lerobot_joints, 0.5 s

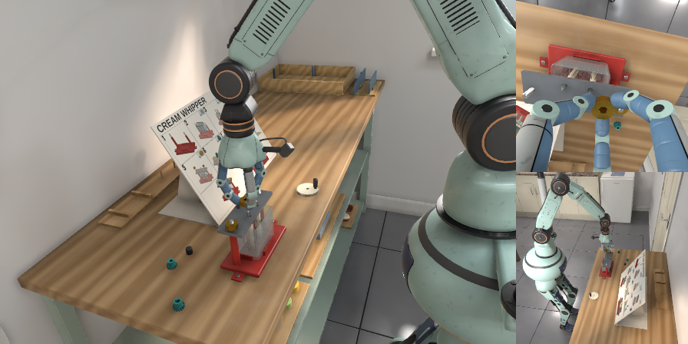R joints -12 20 117 -1 39 -59, 414 88 986, -1 0 -100, 32 95 0, 21, tips 0 -16 146, 17 10 146, -17 10 146. Torso joints 311. Base. Camera 96 679 1421, 38 -79 -49, -91 -40 -7
{"j1.pos": -11.7, "j2.pos": 19.8, "j3.pos": 116.6, "j4.pos": -1.1, "j5.pos": 39.1, "j6.pos": -58.7, "grip.pos": 15, "thumb_x.pos": 0.0, "thumb_y.pos": -16.2, "thumb_z.pos": 146.2, "index_x.pos": 16.8, "index_y.pos": 10.2, "index_z.pos": 145.9, "middle_x.pos": -16.8, "middle_y.pos": 10.2, "middle_z.pos": 146.1, "t1.pos": 311.0, "forward.pos": 0.0, "left.pos": 0.0, "turn_left.pos": 0.0}

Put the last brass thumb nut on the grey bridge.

{"j1.pos": 1.4, "j2.pos": 21.8, "j3.pos": 113.9, "j4.pos": -0.1, "j5.pos": 39.9, "j6.pos": -73.0, "grip.pos": 5, "thumb_x.pos": 0.0, "thumb_y.pos": -0.6, "thumb_z.pos": 138.4, "index_x.pos": -1.9, "index_y.pos": -0.8, "index_z.pos": 135.1, "middle_x.pos": 2.1, "middle_y.pos": -0.8, "middle_z.pos": 135.1, "t1.pos": 311.0, "forward.pos": 0.2, "left.pos": 0.0, "turn_left.pos": 0.0}
